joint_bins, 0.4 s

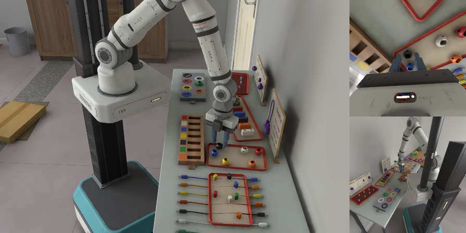R joints -27 41 118 -1 22 -84, 470 208 37, 0 -1 -100, 93 37 -1, 36. Torso joints 522. Base. Camera 1222 -523 846, -68 47 -56, 57 82 0

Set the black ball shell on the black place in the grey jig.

128 131 128 128 125 128 83 128 128 128 128
